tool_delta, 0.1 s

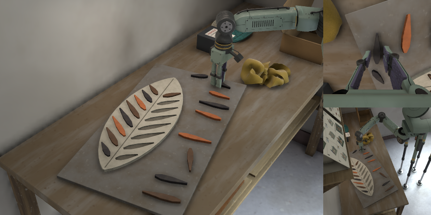R 235 881 1331, 0 100 0, -63 0 -78, 33. Base. Camera 917, 0 61 79, 100 -1 0

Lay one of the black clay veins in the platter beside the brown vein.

R500500500500500500494 B500500500
